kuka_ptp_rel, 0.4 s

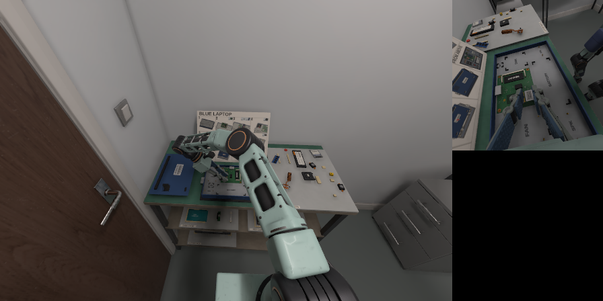R joints -11 81 50 62 -78 99 -25, 550 168 55, -1 -67 -74, -100 1 1, 23. Torso joints 411. Base. Head 2 43. Camera 3 138 752, 73 3 -68, 3 -100 0

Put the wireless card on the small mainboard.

PTP_REL {A1 -0.28, A2 -0.36, A3 -0.14, A4 -0.13, A5 0.17, A6 0.59, A7 -0.13}
GRIP(6.7)
